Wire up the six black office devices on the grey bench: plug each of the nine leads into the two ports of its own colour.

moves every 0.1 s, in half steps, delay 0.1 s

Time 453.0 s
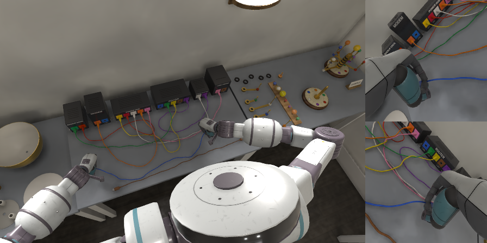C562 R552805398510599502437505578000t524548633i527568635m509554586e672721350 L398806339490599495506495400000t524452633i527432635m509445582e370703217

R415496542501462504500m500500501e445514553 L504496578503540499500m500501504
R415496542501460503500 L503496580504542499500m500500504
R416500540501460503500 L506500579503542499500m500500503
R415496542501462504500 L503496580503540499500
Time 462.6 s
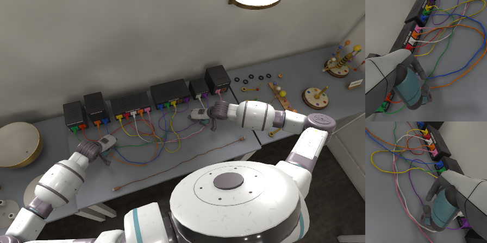C562 R546802412512599508411507545004t524540633i526577636m509554593e664715362 L416802361484599496465491407005t524460633i526424635m509446593e371721239

R607502472498534499500e570454436 L521502429501462498500
R607502472498534499500 L521502429500460500500
R609502473500536500500 L521502429500460500500
R610504471500536500500 L521504429501462498500e499480466
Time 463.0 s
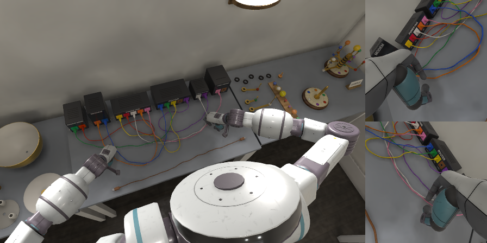C562 R568802406513599504425507565004t524540633i526577636m509554593e679706349 L421803346486599493492492401005t524460633i526424635m509446593e371717228

R608502470500534500500 L519502428501462498500e498478470
R608500470500534500500 L521502429500462500500
R607504472500534500500 L521504429500462500500
R605506474497534501500 L521508429500462500500
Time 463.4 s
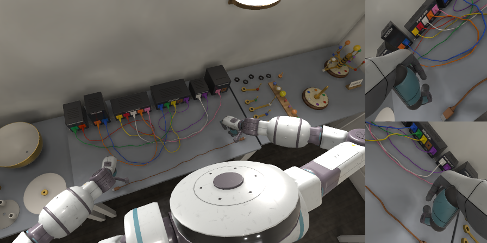C562 R591802400513599501443506582004t524540633i526577636m509554593e690695335 L425803331490599491519493402005t524460633i526424635m509446593e371713221

R596514475497532501500 L520516431500466500500
R581518480500528500500 L518520438500470500500
R560520485501520498500 L513520452498478499500
R542516489501514498500 L510516465498484499500
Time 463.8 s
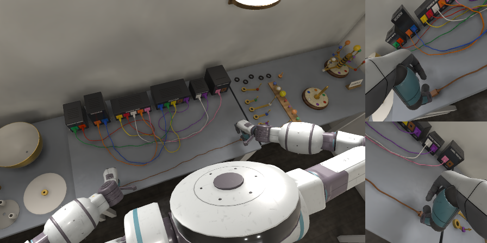C562 R609805395512599498462506592004t524540633i526577636m509554593e695684325 L429806318493599490541494409005t524460633i526424635m509446593e372712216

R521510495498508499500 L507508481
L503504492
hold
R500500500
